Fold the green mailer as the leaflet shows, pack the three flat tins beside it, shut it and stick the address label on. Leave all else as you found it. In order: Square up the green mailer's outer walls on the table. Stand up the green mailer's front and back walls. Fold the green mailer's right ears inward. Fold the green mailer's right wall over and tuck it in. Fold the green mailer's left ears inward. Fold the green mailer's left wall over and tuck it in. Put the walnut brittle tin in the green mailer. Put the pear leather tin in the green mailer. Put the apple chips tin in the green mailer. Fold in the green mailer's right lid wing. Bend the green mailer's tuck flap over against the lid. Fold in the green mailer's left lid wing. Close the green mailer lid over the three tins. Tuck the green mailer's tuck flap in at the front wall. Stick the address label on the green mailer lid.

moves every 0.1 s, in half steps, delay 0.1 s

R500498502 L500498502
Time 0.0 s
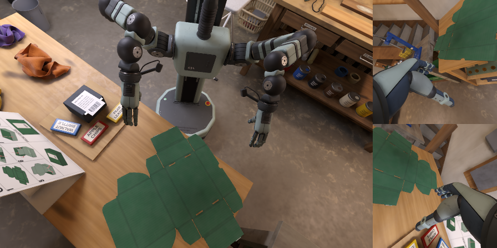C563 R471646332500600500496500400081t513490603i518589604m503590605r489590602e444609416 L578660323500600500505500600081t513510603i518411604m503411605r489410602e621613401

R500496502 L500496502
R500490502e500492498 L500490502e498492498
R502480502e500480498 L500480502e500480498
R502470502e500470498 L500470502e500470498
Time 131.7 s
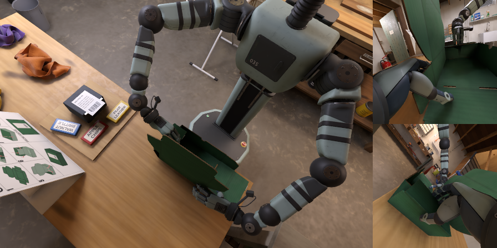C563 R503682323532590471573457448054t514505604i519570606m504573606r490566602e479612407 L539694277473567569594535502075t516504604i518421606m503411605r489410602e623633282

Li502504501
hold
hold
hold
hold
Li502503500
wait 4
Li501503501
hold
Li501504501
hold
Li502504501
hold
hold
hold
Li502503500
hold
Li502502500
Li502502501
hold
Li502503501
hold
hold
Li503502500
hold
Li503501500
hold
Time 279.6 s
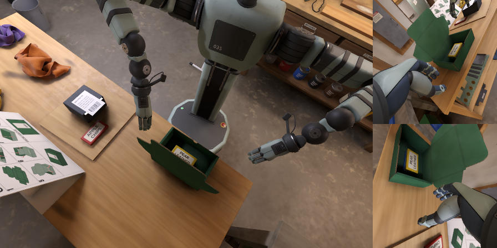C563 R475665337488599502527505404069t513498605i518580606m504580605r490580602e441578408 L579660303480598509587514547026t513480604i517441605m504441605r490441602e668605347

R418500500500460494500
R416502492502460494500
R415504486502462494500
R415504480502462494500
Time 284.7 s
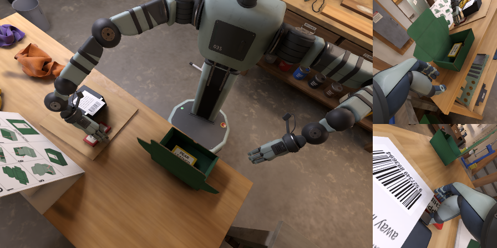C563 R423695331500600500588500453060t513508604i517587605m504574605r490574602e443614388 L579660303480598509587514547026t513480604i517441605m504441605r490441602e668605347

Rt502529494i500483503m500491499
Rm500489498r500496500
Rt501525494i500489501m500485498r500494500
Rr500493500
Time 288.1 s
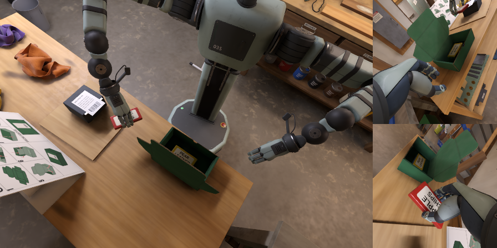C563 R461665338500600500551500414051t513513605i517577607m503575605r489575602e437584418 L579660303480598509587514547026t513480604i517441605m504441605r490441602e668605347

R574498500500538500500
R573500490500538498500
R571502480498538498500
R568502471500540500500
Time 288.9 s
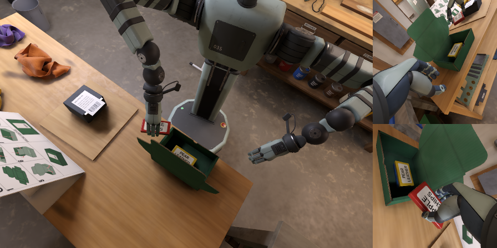C563 R491666327500600500494500400051t513513605i517577607m503575605r489575602e454571388 L579660303480598509587513547026t513480604i517441605m504441605r490441602e668605347

R562504453498540498500e601492403
R560504453500540500500e602502415
R560506453500540500500
R560510455498540498500
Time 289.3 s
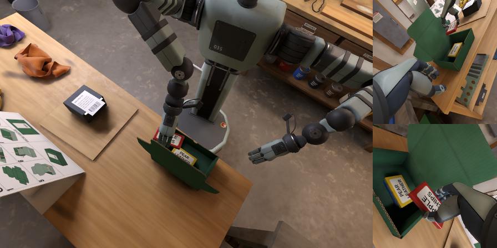C563 R504668317500600500465500406051t513513605i517577607m503575605r489575602e476571369 L579660303480598509587514547026t513480604i517441605m504441605r490441602e668605347

R558520457498538498500
R544546468498528500500
R527568481498518500500
R510572493
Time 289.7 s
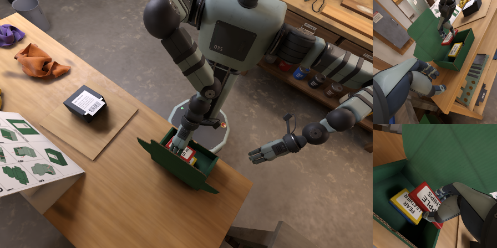C563 R514675309500600500447500415051t513513605i517577607m503575605r489575602e490577361 L579660303480598509587514547026t513480604i517441605m504441605r490441602e668605347

R500560498
R498544502500500500500
R500530504
R500514504
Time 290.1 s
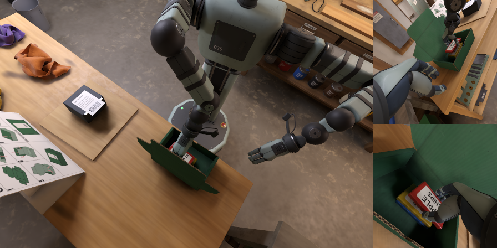C563 R514687309501600500445500416051t513513605i517577607m503575605r489575602e495588356 L579660303480598509587514547026t513480604i517441605m504441605r490441602e668605347

hold
hold
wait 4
R498496504
hold
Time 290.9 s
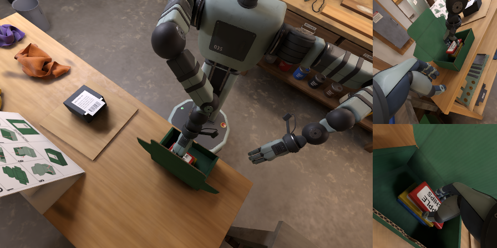C563 R514688309501600500445500416051t513513605i517577607m503575605r489575602e495588355 L579660303480598509587514547026t513480604i517441605m504441605r490441602e668605347

hold
hold
Rt499514498i499496500m501493499r501497500
Rt500499500i500499500m500499500r500499500
Ri500501500m500501500r500501500
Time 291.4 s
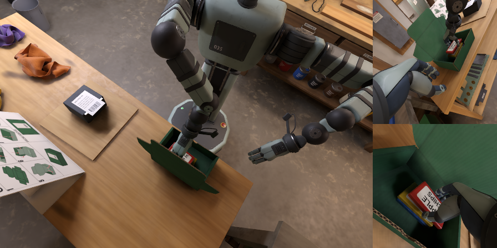C563 R514688309501600500445500416051t513513605i517577607m503575605r489575602e495588356 L579660303480598509587514547026t513480604i517441605m504441605r490441602e668605347

hold
Rt500501500i500502500m500502500r500502500
Rt500500499r500502500
Rt500497500i500502500m500505500r500504500
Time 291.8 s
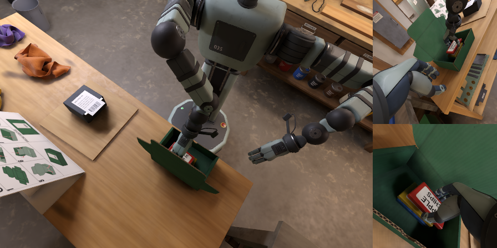C563 R514688309501600500445500416056t513510605i517579607m503577605r489576602e495588356 L579660303480598509587514547026t513480604i517441605m504441605r490441602e668605347

Rt500496500i500503499m500503500r500503500
R498500502t500494500i500506498m500502500r500501500
Rt500493500i500507498m500499500r500499500
Rt500494500m500498500
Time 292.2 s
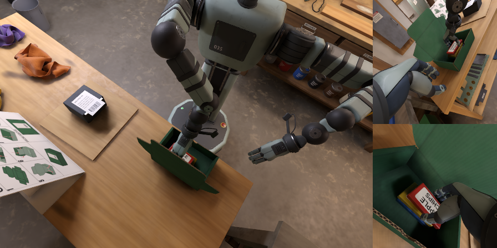C563 R514688309501600500445500416062t513506604i517580607m503580605r489579602e495588356 L579660303480598509587514547026t513480604i517441605m504441605r490441602e668605347

Rm500497500
Ri500502499
hold
Ri501500500
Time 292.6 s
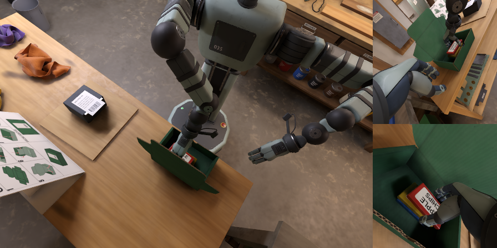C563 R514688309501600500445500416067t513501604i517583606m503578605r489578602e495588356 L579660303480598509587514547026t513480604i517441605m504441605r490441602e668605347

R500486504t500503500m500497500r500497500 Lr500502500
R500466504i500498499 Lt501491498i500504499m500502499
R500444502i500495499r500497500 Lt500499500i500501500m500501500
R500430504i500494499 Lt500494499i500502500m500501500
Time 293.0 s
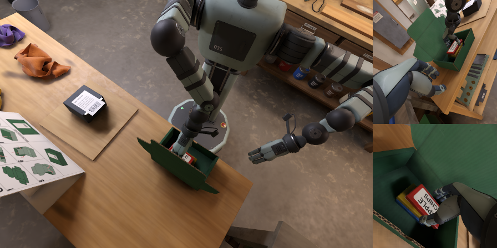C563 R514685309501600500445500416063t513503604i518581607m503576605r489576602e495586356 L579660303480598509587514547025t513479604i517442605m504441605r490442602e668605347

R500428504e489458517 Lt501484495i500509498m500505499
R500440504t500505500i500506499m500498500 Lt500501500i500499500m500499500
R485456513498498496500t501516499i500499501m500495499 Lt501493498i500505499m500503499
R464472532493494488500t500499500i500498500m500499500 Lt499511503i500495502m500499501
